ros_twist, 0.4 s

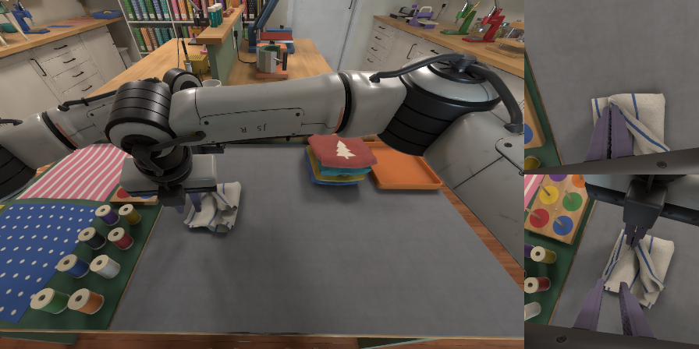R 399 159 902, 26 15 -95, 17 -98 -11, 26. L 508 151 846, -12 -1 -99, 0 -100 1, 2. Base. Head 0 46. Camera 151 0 1256, 70 0 -72, 0 -100 0

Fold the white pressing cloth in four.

right_twist: {linear: {x: 0.002, y: -0.075, z: 0.018}, angular: {x: -0.16, y: -0.05, z: 0.31}}
right_gripper: {position: 0.029}
left_twist: {linear: {x: 0.000, y: 0.000, z: 0.000}, angular: {x: 0.00, y: 0.00, z: 0.00}}
left_gripper: {position: 0.000}
cmd_vel: {linear: {x: 0.000, y: 0.000}, angular: {z: 0.000}}
head: {pan: 0.00, tilt: 0.00}
